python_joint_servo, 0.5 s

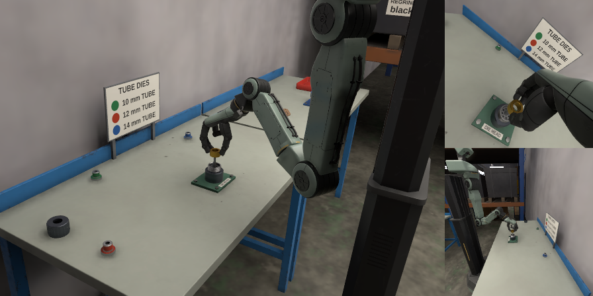R joints 31 -6 130 18 -92 -24, 460 -139 128, 0 0 -100, 100 -2 0, 31, tips 20 30 148, 31 80 150, 8 79 150, -13 51 68. Torso joints 748. Camera -111 955 684, 41 -82 -41, -88 -47 6
arm.servo_j([0.547, -0.098, 2.274, 0.310, -1.598, -0.427])
arm.gripper.move(0.031)
arm.move_thumb(0.020, 0.030, 0.148)
arm.move_index(0.031, 0.080, 0.150)
arm.move_middle(0.008, 0.079, 0.150)
arm.move_ring(-0.013, 0.051, 0.068)
torso.move(0.748)

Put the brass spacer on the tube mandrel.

arm.servo_j([0.546, -0.139, 2.204, 0.310, -1.490, -0.461])
arm.gripper.move(0.016)
arm.move_thumb(0.021, 0.042, 0.146)
arm.move_index(0.030, 0.074, 0.148)
arm.move_middle(0.008, 0.074, 0.148)
arm.move_ring(-0.013, 0.051, 0.067)
